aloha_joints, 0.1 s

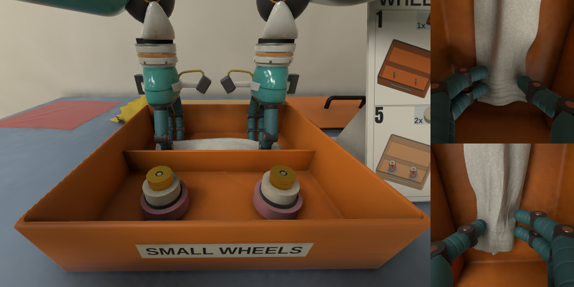R joints 88 42 -82 89 89 -79 64, 483 -93 24, -1 0 -100, 100 0 -1, 33, tips 0 -28 146, 12 22 147, -12 22 147. L joints 84 41 -76 90 -97 83 -114, 484 90 23, 2 0 -100, -100 -1 -2, 35, tips 0 27 146, 12 -25 147, -12 -24 146. Torso joints 482. Base. Head 0 32. Camera 197 0 199, 85 0 -53, 0 -100 0
[1.469, 0.723, -1.319, 1.569, -1.686, 1.445, -1.981, 0.27, 0.000, 0.027, 0.146, 0.012, -0.025, 0.147, -0.012, -0.024, 0.146, 1.540, 0.736, -1.423, 1.546, 1.553, -1.382, 1.125, 0.26, 0.000, -0.028, 0.146, 0.012, 0.022, 0.147, -0.012, 0.022, 0.147, 0.482, 0.000, 0.000, 0.000, -0.001, 0.560]

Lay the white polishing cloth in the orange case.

[1.467, 0.721, -1.321, 1.566, -1.687, 1.443, -1.982, 0.21, 0.000, 0.019, 0.144, 0.012, -0.020, 0.146, -0.012, -0.019, 0.145, 1.537, 0.734, -1.424, 1.543, 1.550, -1.379, 1.124, 0.24, 0.000, -0.025, 0.145, 0.012, 0.019, 0.146, -0.012, 0.019, 0.146, 0.482, 0.000, 0.000, 0.000, 0.001, 0.560]
